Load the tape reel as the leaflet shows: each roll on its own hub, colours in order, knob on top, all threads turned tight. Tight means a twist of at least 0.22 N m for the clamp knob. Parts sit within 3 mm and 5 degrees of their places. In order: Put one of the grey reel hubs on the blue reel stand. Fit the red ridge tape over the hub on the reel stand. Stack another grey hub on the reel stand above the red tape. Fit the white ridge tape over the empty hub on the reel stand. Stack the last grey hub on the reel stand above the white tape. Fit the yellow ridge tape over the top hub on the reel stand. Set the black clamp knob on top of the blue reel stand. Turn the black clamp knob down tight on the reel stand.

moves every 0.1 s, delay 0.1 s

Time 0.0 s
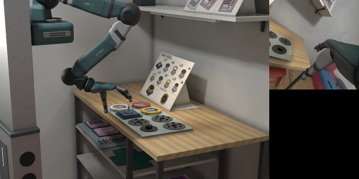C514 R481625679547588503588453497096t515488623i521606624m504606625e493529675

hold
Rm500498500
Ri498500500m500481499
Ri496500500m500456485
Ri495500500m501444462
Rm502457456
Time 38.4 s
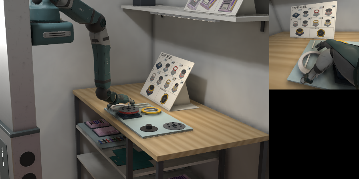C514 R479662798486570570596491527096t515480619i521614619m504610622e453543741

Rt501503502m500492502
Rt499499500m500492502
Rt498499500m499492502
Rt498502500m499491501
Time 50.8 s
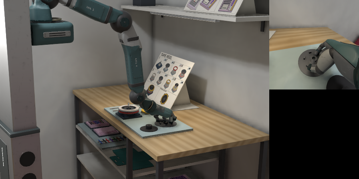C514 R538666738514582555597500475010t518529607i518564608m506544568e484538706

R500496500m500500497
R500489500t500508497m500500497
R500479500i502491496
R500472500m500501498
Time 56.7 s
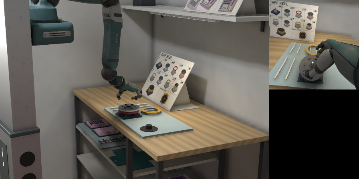C514 R491643770491583555599501515096t516480618i518617613m504598617e470513735

Rt499485490i503513494
Rt502495495m500512495
Rt502498497
R505500502t501507506i500489509m501491509
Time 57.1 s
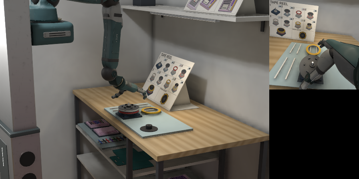C514 R491643770491583555599501515096t515465608i521629608m504628609e470513735

R514500506500501499500t500512510i500488510
R523500510501501499500t500511509i500487510m500488510
R530500513501502498500t500509506i500494504m500494504
R535499515501502497500t500506503i500495503m500496503
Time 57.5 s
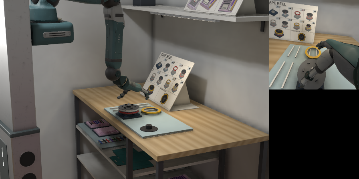C514 R498643773493583556599500513096t515475616i521617618m504618619e471513734

R539499517501502497500t500502502i500498501m500499501
R538503517501502497500t500496497i500495502m500497501
R535509514501501497500t500494496i500499500m500499500
R528515511500501497500t500501500
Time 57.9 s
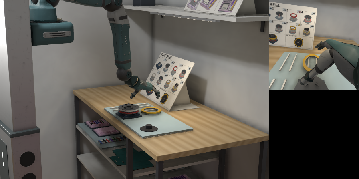C514 R514644781497582557599496511096t516477617i521613620m504614621e473517732

R519521507t500505502i500499500m500498500
R511523503t500510504i500495502m500496501
R506521500501500499500t500501501i500501500m500501500
R502517499t500501500i500502499m500501500
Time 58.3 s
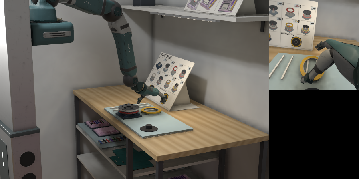C514 R521653784499582557599494510096t515482619i521610620m504612621e473529730

R501513499t500506502i500499500m500499500
R501508499500500500500t500499500i500502500m500501500
R500504499i500502500
hold
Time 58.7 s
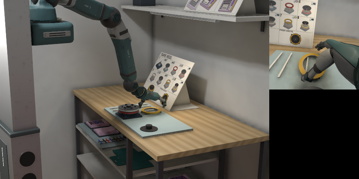C514 R522658784500582558599493510096t515482620i521614620m504614621e471536728

Rt500498499
hold
R501501500
R501503500
R500504499
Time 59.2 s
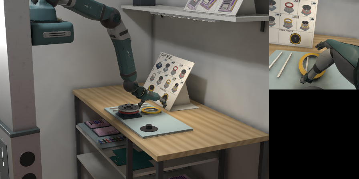C514 R522659784500582558599493510096t515480619i521614620m504614621e471537728

R500505499
R500505500
R501505500
R501504500
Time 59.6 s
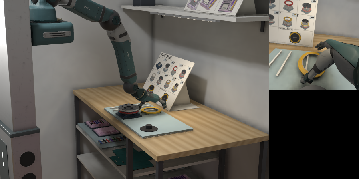C514 R522660784500582558599493510096t515480619i521614620m504614621e471539727

R500505499
hold
R500501500
hold
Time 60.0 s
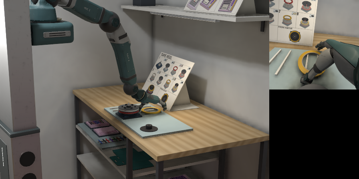C514 R522662784500582557599493510096t515480619i521614620m504614621e470541727

hold
Rt499504502m500490502
Rt500513505m500489502
Rt501506503m500490502
Rt501504502m500492502
Rt500498500m500492502
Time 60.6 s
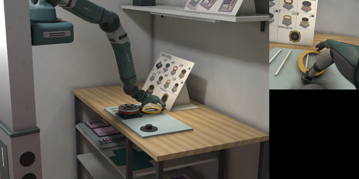C514 R522662784500582557599493510096t515486622i521614620m504605623e470541727

Rt499498500m500492502
Rt499501501m499491502
Rt499504501m499491501
Rm499490501
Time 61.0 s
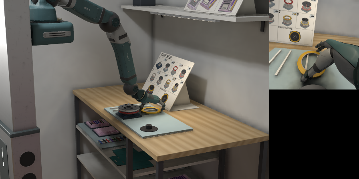C514 R522662784500582558599493510096t515482621i521614620m504600625e470541727

Rm499489500
Rm500489500
Rm500489500
R499500499
R499494500
R500486500
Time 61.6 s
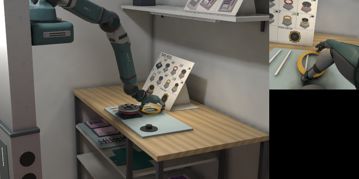C514 R522662783500582557599493510096t516483621i521614620m504599625e470539727

R500477501
R499471500
R492466497
R483466492500499500500
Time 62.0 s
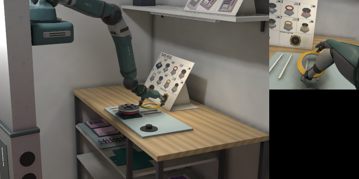C514 R522653783500582558599493510096t516483621i521614620m503598625e472531729

R472476488500498500500
R463487484500497500500
R460495483500497500500
R462500484500497500500
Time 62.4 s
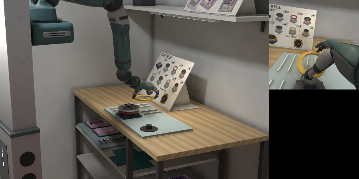C514 R511643778499582557599492512096t516483621i521614620m503598625e473517732

R466503486500497500500
R471506488
R478509491500498500500
R484512494
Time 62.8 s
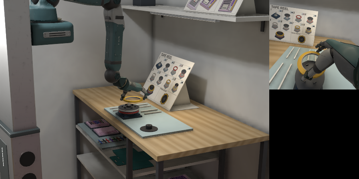C514 R497643771497582557598492516096t516483621i521614620m503598625e471516734

R492512498
R497511500
R499506500500500500500
hold
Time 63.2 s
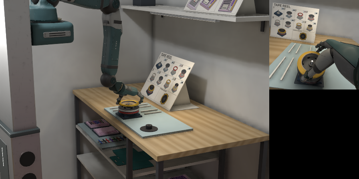C514 R493648770496582558598492517096t516483621i521614620m503598625e470521734

hold
hold
R501500501
R501500501501500500500
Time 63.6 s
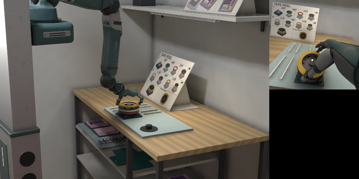C514 R492649770496582557598492518096t516483621i521614620m503598625e470522734

R501502501
R500503500
R500504500
R500505500
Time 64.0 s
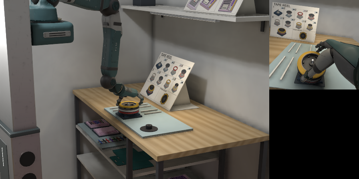C514 R493650770497581558598492517096t516483621i521614620m503598625e469523734

R500505499500500500500
R500504499
hold
hold
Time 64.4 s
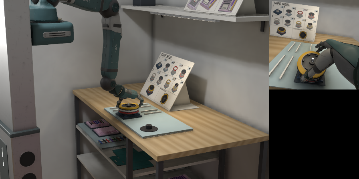C514 R493652770497581558598492517096t516483621i521614620m503598625e469525734

R500500500
hold
Rt499503501m501498500
R500499500t500501500m500499500
R500498500t500499499i500501499m500501500
R500493500t500496498i500504498m500502500
R500488500t500494496i500506496m500504500
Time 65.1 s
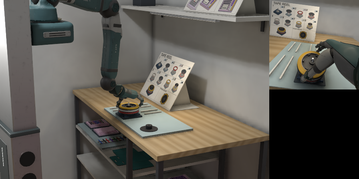C514 R493651770497581558598492517096t516483621i521614620m503600625e469525734

R500482500t500494496i500504497m500516494
R500480500t500499499i500498501m500514495
R500486500
Rt500502501i500496502m501503499
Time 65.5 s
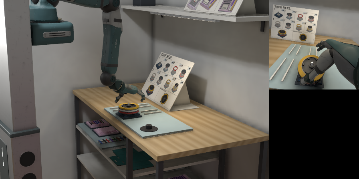C514 R493644770497581558598492517096t516477617i521618617m503612621e470518735

Ri500498501
Rt499501500
hold
Rt499501501i499499501m500493501
Rt500503503i497496503m500467499
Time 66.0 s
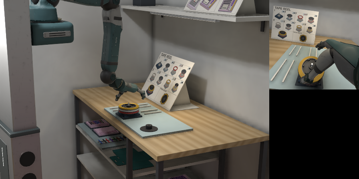C514 R493643770497581558598492517096t515479618i521615619m504614620e470516735

Rt500507504i495493504m501438478
Rt500508504i495492504m501440463
Ri497494503m501462460
Rm500487473
